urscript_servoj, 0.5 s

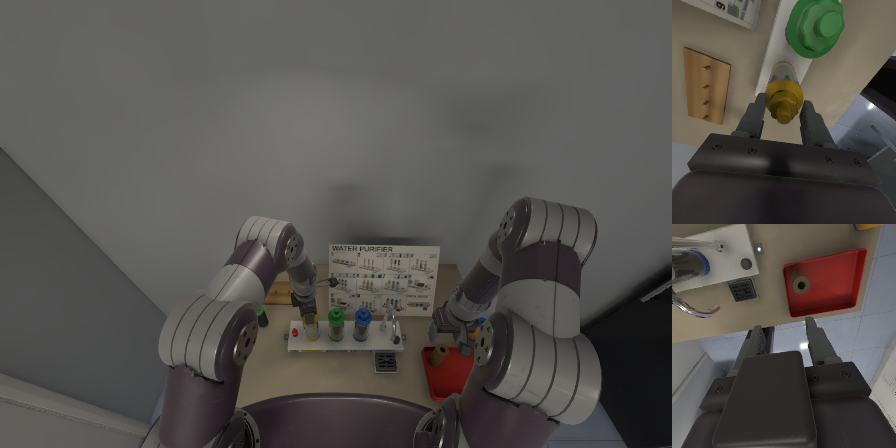R joints 23 27 31 115 0 8 -23, 332 -304 273, -1 0 -100, 0 -100 0, 59. L joints -14 43 37 82 1 18 115, 434 92 201, -1 0 -100, -98 -20 1, 48. Torso joints 989. Base. Camera 25 -1 1018, 71 1 -70, 1 -100 0
servoj([0.3986, 0.4647, 0.5383, 2.0047, -0.0076, 0.1376, -0.3939]) # right
rq_move(96) # right
servoj([-0.2499, 0.7476, 0.6471, 1.4361, 0.0092, 0.3191, 2.0091]) # left
rq_move(124) # left
set_torso([0.989])
set_base([0.000, 0.000, 0.0000])

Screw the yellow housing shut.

servoj([-0.2508, 0.7490, 0.6448, 1.4333, 0.0061, 0.3240, 1.9786]) # left
rq_move(254) # left
set_base([0.000, 0.000, -0.0002])
